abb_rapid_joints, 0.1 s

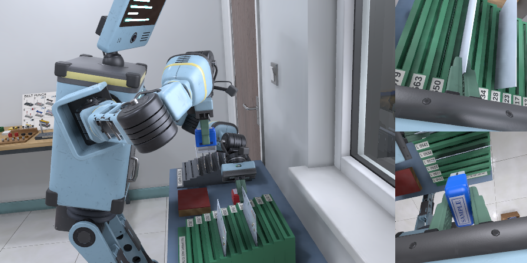R joints 119 65 -79 131 111 -103 -110, 321 -269 370, 0 1 -100, -1 -100 -1, 26. L joints 73 6 -80 82 -105 47 -24, 433 -177 125, 0 -73 -69, -100 0 0, 0. Torso joints 489. Base. Camera 260 -1280 681, 4 96 -27, 99 -6 -8
T_ROB_R: MoveAbsJ [118.8,64.7,-79.3,131.3,110.7,-102.5,-109.7], vmax, fine, tool0;
T_ROB_R: g_MoveTo 26.2;
T_ROB_L: MoveAbsJ [72.8,6.4,-80.1,81.9,-104.8,46.8,-24.1], vmax, fine, tool0;
T_ROB_L: g_MoveTo 0.3;
Set_torso [488.5];
Set_base [0.0,0.0,0.0];

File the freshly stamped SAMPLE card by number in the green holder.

T_ROB_R: MoveAbsJ [118.8,64.6,-79.3,131.3,110.7,-102.6,-109.7], vmax, fine, tool0;
T_ROB_R: g_MoveTo 0.2;
T_ROB_L: MoveAbsJ [72.8,5.5,-80.8,80.7,-105.3,47.1,-24.0], vmax, fine, tool0;
